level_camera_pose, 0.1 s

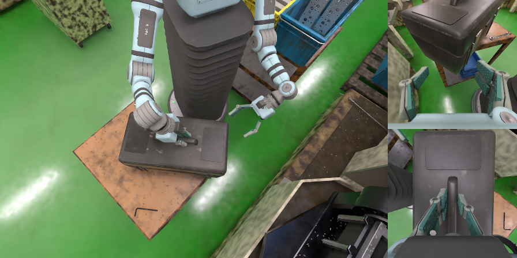R -30 703 222, 38 92 -1, -10 3 -99, 23. L 205 780 312, -72 57 -39, -47 0 88, 99. Camera 1670, 1 94 35, 100 -1 0
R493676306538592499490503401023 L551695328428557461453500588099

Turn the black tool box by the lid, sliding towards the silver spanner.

R495676305540592499490503401000
